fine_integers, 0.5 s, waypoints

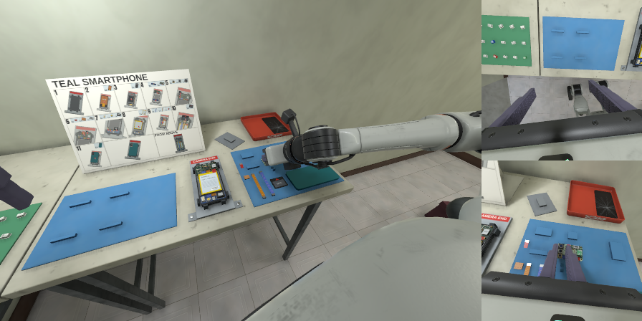R 472 -329 38, 70 -13 -70, -18 -98 0, 18. L 418 249 208, 0 0 -100, 0 -100 0, 128. Head -28 42. Camera 144 -40 407, 65 -35 -67, -48 -88 0
47235,-32939,3789,28277,-2649,11770,1792,41847,24888,20785,31403,30,6,12800,-4971,7333

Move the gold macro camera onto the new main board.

47308,-32817,2479,28273,-2657,11720,1392,41842,24858,20789,31414,21,12,12800,-4963,7335
